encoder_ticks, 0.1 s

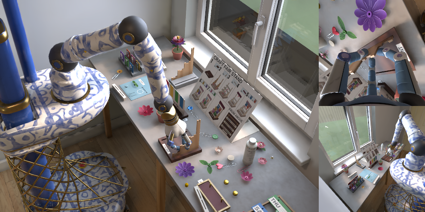R joints 47 52 3 115 -11 -8 -144, 409 -330 58, 28 -20 -94, -28 92 -28, 21, tips 0 -18 147, 18 11 146, -13 8 146. Torso joints 502. Base. Camera -213 -1244 1320, 35 64 -69, 88 -48 0
2587,2642,2078,3361,1924,1960,414,21,0,-18,147,18,11,146,-13,8,146,502,0,0,2048

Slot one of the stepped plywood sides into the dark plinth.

2587,2643,2078,3361,1924,1960,414,25,0,-21,147,18,11,147,-19,10,147,502,0,0,2048
